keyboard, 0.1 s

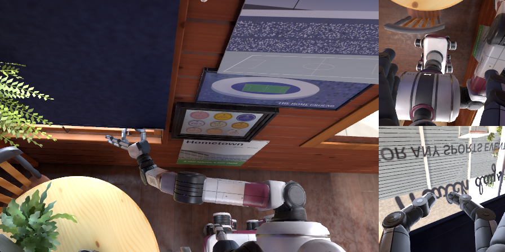R -120 1263 459, -43 10 90, -90 0 -44, 16, tips 0 -18 145, 23 103 129, 0 16 147, -23 103 129. L 160 779 -49, 0 100 0, 1 0 100, 126, tips 0 76 145, 23 -74 147, 0 -74 147, -23 -74 147. Camera 2163, 11 93 35, 99 -11 0

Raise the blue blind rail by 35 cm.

R> a1 r10 x1
